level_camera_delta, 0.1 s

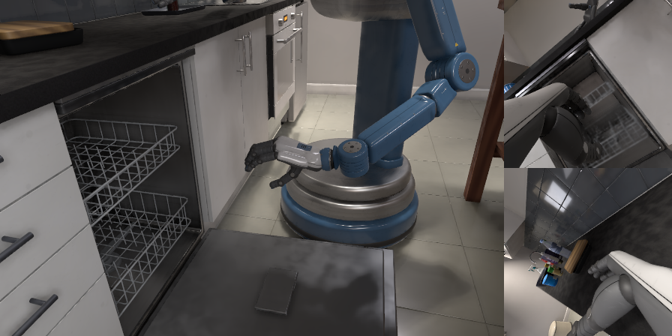R -246 -8 1291, 10 14 -99, -94 35 -4, 136, tips 21 -15 175, 30 148 177, 6 149 178, -18 150 173, -40 147 146. L 12 539 1004, -67 71 21, 68 70 -20, 72, tips 21 -20 177, 30 -113 178, 6 -113 178, -18 -114 172, -39 -117 155. Camera 1049, -2 46 89, 100 5 0

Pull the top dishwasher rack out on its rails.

R500500500 L451470514500499501501t500500500i500500500m500500500r500500500l500500500
